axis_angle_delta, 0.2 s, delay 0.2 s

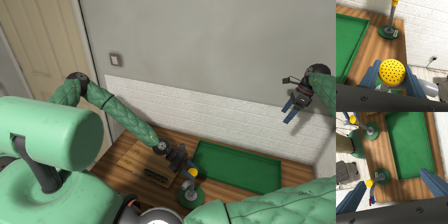R 785 -584 1247, -17 32 -93, 98 -6 -20, 110. L 564 -225 967, -11 -84 -53, -99 13 0, 46. Camera -123 -344 1854, 76 27 -59, 32 -95 -2

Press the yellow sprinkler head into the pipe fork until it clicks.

right position: -0.1 0.1 0.0
left position: -0.1 0.0 0.4; rotation: 0.82 0.56 -0.06 0.2; gripper: 6.2
